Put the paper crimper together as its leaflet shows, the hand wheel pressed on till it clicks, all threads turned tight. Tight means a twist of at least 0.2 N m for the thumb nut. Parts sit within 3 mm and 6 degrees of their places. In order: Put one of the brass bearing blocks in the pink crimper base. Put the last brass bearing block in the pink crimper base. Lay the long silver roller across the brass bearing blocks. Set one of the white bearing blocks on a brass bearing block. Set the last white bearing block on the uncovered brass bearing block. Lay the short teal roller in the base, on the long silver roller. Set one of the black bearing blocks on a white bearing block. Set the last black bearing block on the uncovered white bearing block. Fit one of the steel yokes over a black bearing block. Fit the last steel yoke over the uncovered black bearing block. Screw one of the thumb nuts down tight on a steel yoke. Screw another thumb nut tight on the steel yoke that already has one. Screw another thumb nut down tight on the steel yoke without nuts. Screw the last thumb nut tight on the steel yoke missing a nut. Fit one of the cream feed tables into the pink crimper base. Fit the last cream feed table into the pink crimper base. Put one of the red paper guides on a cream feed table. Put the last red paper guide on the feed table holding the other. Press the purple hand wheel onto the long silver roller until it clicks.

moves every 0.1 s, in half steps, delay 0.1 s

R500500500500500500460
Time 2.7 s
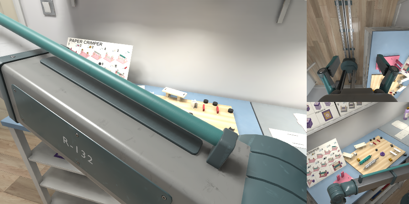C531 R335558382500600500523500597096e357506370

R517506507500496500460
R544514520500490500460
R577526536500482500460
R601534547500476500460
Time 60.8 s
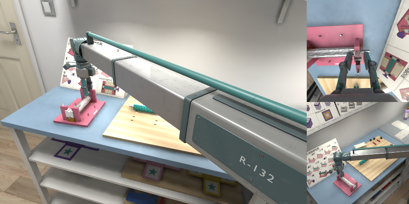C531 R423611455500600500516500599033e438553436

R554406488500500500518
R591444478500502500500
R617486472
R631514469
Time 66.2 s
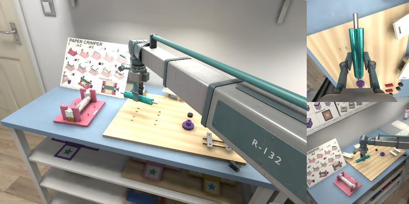C531 R484606436500600501551499586031e496548413

R404480497502550501500
R404480497502550501500
R407480496502550501500
R405480495502550501500
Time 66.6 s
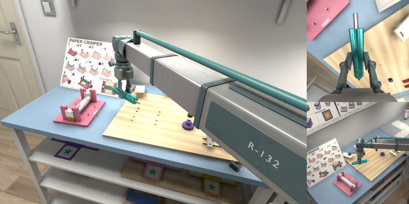C531 R470603436500600502571499571031e485546413

R407480496502550501500
R404480497503550502500
R404480497502550504500
R404480497502550504500
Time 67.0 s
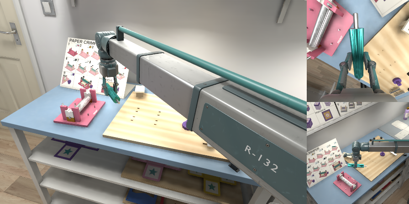C531 R453600435500600504590499544031e467543413

R405480495501550503500
R405480495502550501500
R405480495502550501500
R405482495502550501500
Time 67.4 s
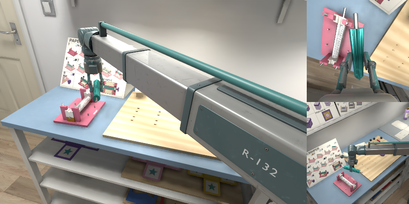C531 R437597435500600505599499517031e452540413

R407492496502550501500
R411506497502548501500
R432530498501538503500
R453548498501524503500
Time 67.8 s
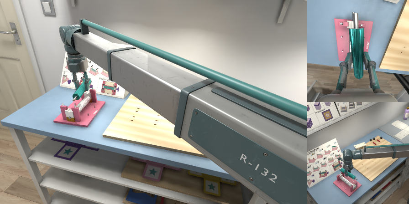C531 R422597434501600505599500489031e438541413

R478542500
R491524499
R498506499500502500500
hold
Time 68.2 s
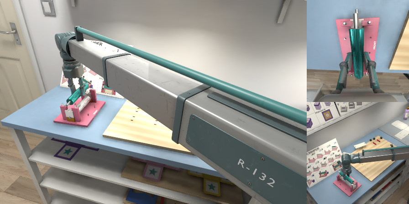C531 R419603434500600505599501484031e436546413

hold
hold
R502510501
R502522501
R502522501
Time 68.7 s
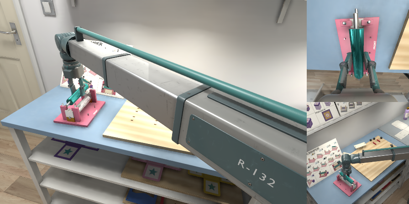C531 R419604435500600505599500484031e436548413

hold
hold
hold
R500498500
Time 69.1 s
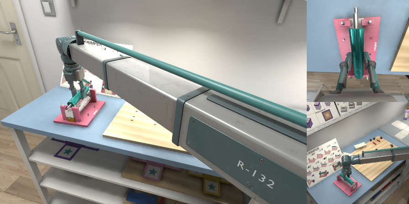C531 R419607435500600505599500484031e436549413

R500502500
R500506500
R500508500
R501506498497500501500
R499506497494500501500
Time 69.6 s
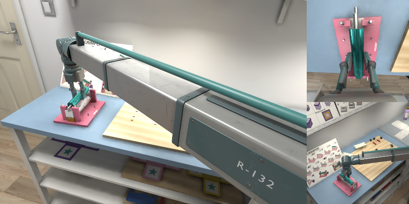C531 R419608435500600505599500484031e436550413

R501508498492500502500
R500510500492500502500
R502512501
R502512501
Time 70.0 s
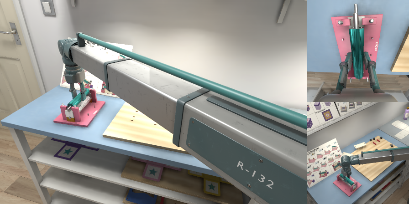C531 R419609435500600501599501484031e436552415

R502512501
R500512500
R500508500
hold
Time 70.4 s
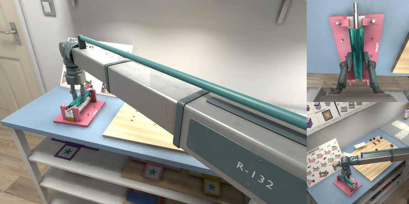C531 R420612435500600500599501484031e436554416

hold
R500500500500500500512
hold
hold
hold
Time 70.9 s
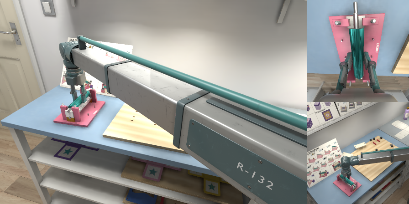C531 R419612435499600500599501484037e436554416

hold
hold
R500496500
R500472500
R501440498501498498500
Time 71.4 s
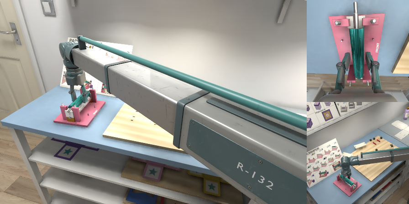C531 R419612435499600500599501484043e436553416

R515414484506494502500
R533408464512486503500
R556436441521478504500
R573476421527472506500
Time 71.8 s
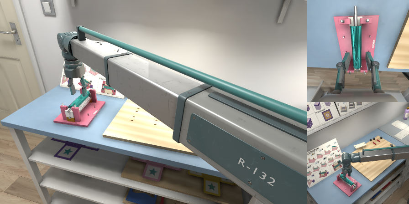C531 R421601433499600503599502487043e439544412

R580510411532468506500
R582526408532466506500
R573526419527470506500
R560522434523476505500
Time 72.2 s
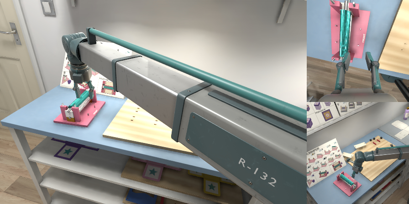C531 R435600417493598521600506507043e459545384

R539514459515484503500
hold
R507502493
hold
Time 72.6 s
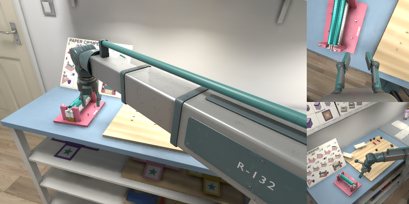C531 R442602410489595528598507517043e465547376

hold
hold
hold
B497500500
B490501500
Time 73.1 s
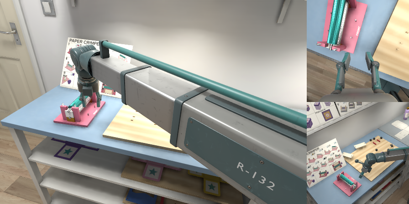C531 R442602410489595528598506517043e466547376

B481501500
B472500500
B464500500
B456501500
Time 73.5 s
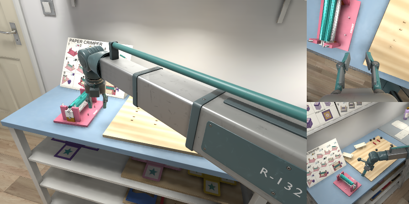C531 R453602407489595528598506517043e476547373

B450501501
B444501501
B439501500
B435501500
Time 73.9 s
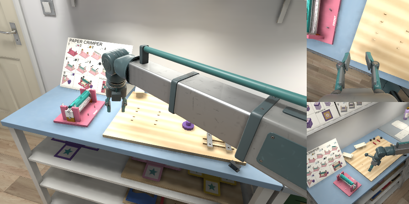C531 R475602401489595528598506517043e499547367

B432502500
B430502500
B429501500
B428501501
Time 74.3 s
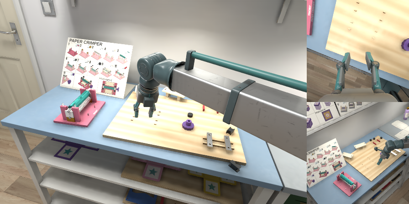C531 R504602394489595528598506517043e528547360

B429501501
B431501501
B434502500
B438502500
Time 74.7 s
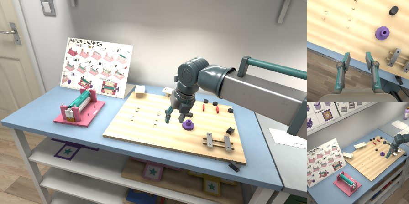C531 R533602386489595528598506517043e556547352

B443501500
B449501500
B455501500
B462500500
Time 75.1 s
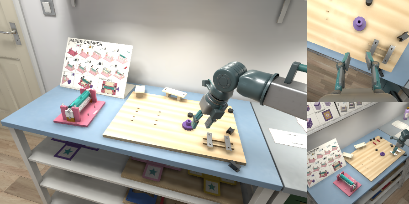C531 R552602381489595528598507517043e574547348

B469500501
B477501501
B486501500
hold
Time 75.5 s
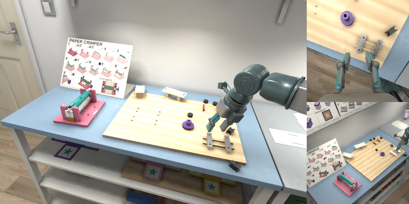C531 R565602377489595528598507517043e588547344

hold
hold
hold
hold
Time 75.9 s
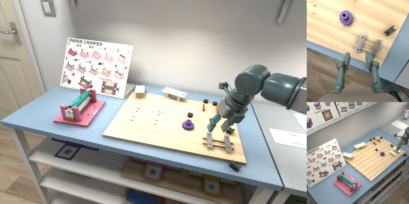C531 R564602378489595528598506517043e588547344

hold
hold
R514510483508492503488
R529520464515484503500
R544532440523476505500
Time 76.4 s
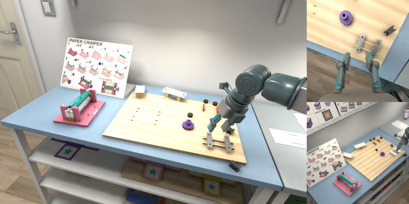C531 R565603377488595530598507519043e591549340

R553538427529470507500
R559542421531466508500
R560542420532466509500
R560542420532466509500
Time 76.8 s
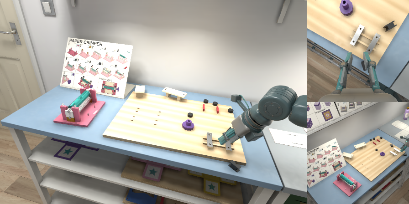C531 R574609365478588541593506537031e606558321

R556540422531468508500
R550536432527470506500
R541528445523476505500
R528518465
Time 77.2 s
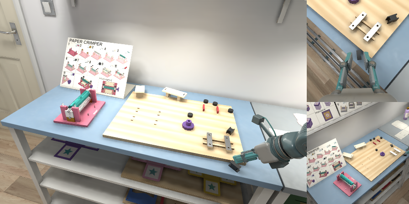C531 R583616353466579551584502554031e621567305

hold
R503502495
hold
hold
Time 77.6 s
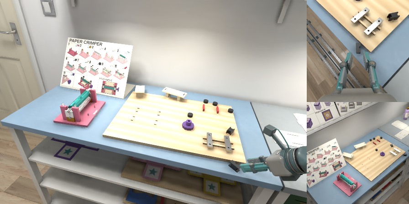C531 R585617350463577553582500557031e624568302

R492518512
R486536524
R481548533
R479546532
R485532523
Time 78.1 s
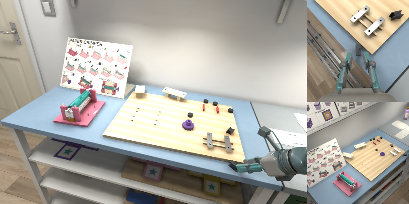C531 R583623353463577553582500557031e621574307

R491520513
R496508507
hold
hold
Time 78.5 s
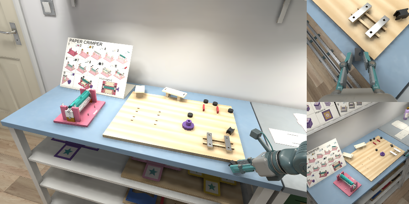C531 R582626356463577553582500557031e619576309

R500500500500500500469
hold
hold
hold
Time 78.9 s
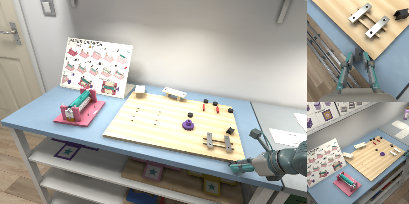C531 R581626356463577553582500557023e619576309

hold
hold
hold
hold
R506476499500494500500
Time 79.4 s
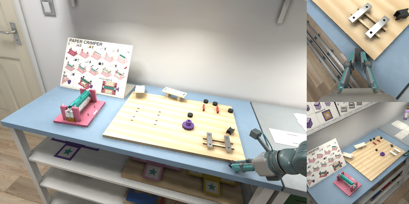C531 R582626356463577553582500557015e619576309

R513454502500486500500
R525448502500474500500
R536460504500462500500
R541478503500456500500
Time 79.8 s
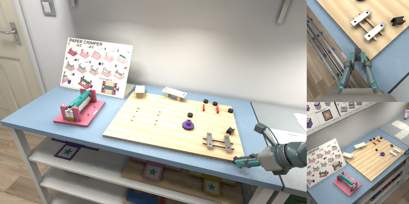C531 R585619356457577547574500567015e625570311

R543490504500452500500
R543496504500452500500
R544498505500452500500
R546500504502452501500
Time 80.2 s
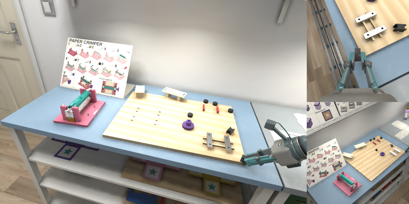C531 R592618357446577534554500584015e637569317

R546502504502452501500
R544510503500452500500
R541518503500454500500
R534534503500462500500
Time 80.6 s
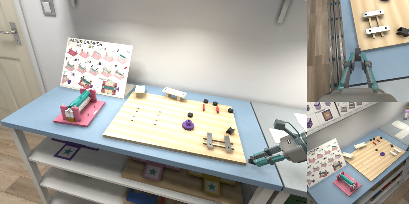C531 R600619357439577519529500596015e646570325

R525546502500472500500
R516538501500484500500
R507522500
hold
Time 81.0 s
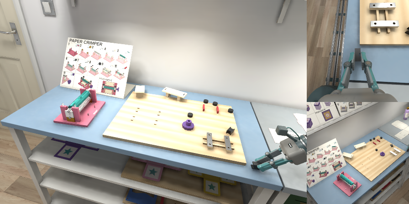C531 R603625357436576511517500599015e649575329

hold
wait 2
R500502500
R500506500
hold
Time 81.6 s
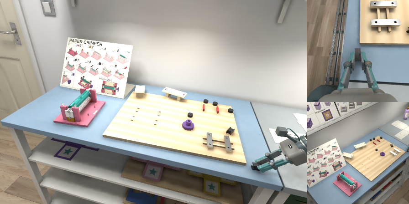C531 R603626357437577511517500599015e649576329

hold
hold
R500502500500500500516
hold
hold
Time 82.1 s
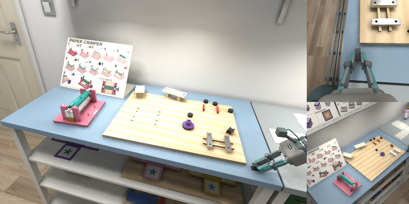C531 R603626357437577511517500599019e649576329

hold
hold
hold
R503494499
R518474498
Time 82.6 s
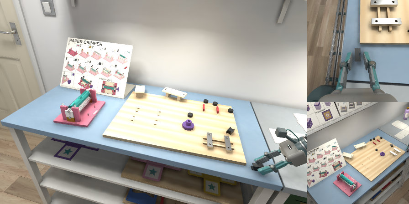C531 R603626357437577511517500599031e650576329

R532454495500502500500
R527448492500514500500
R512458489502528501520
R497476491502540501500
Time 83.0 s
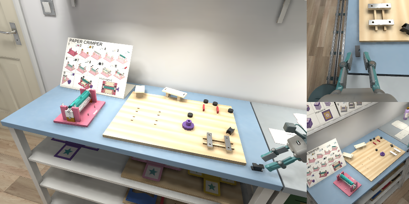C531 R607619356437576515523500597032e653570325

R491490489502546501500
R491496492503548502500
R489498491503548502500
R489500491503548502500
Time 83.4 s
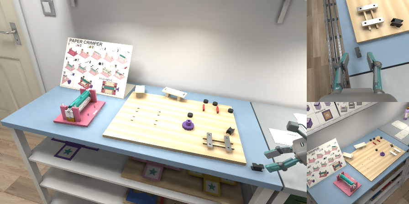C531 R606617355442576530545499589051e651569318

R489500491503546502500
R489502491503546502500
R491500489503548502500
R491500489502548501500
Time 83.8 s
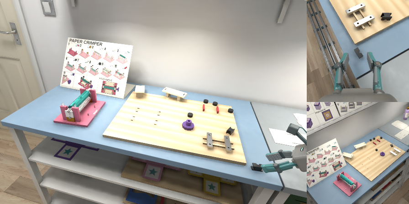C531 R604618353453575547570498572051e644569306

R489500488502548501500
R489502491503548502500
R489502491503548502500
R491502489503548502500
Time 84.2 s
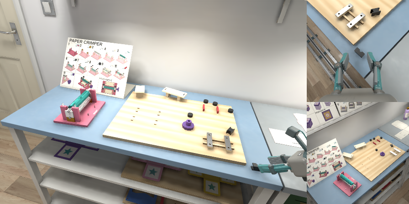C531 R602618351467574559587498550051e637570299

R491500489503548502500
R491502489503548502500
R492502490503550502500
R492502490503550502500
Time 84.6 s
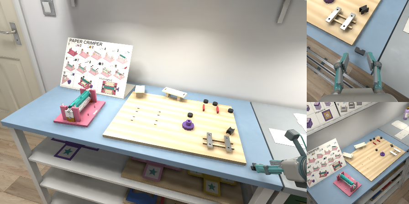C531 R601618349484572567597498525051e627571294

R491500489503548502500
R491500489503548502500
R491500489503546502500
R492502490502540501500
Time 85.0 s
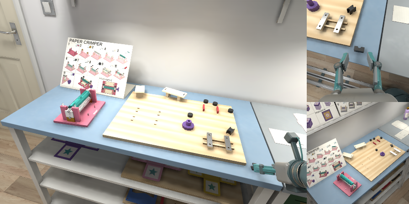C531 R599618347502571570600499497051e617572292

R494502491502532501500
R497500493500520500500
R499500497
hold
